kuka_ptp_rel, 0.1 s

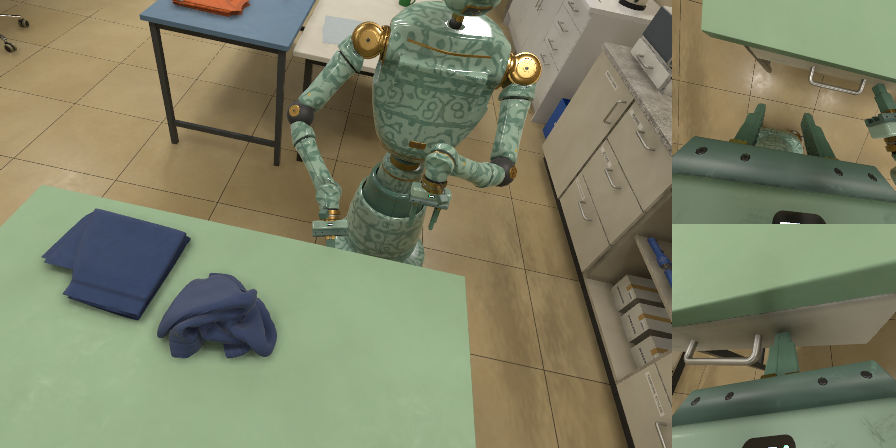R joints 33 38 -60 81 0 -27 78, 573 -214 725, 79 24 -57, 20 -97 -14, 0. L joints 49 6 -52 97 78 -139 108, 488 29 878, 26 2 -97, -1 -100 -2, 51. Torso joints 319. Base. Camera 1368 -222 1756, -68 0 -74, -15 98 14

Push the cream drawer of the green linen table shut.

R: PTP_REL {A1 0.58, A2 -0.29, A3 -0.29, A4 -0.79, A5 0.35, A6 0.36, A7 -0.31}
R: GRIP(0.2)
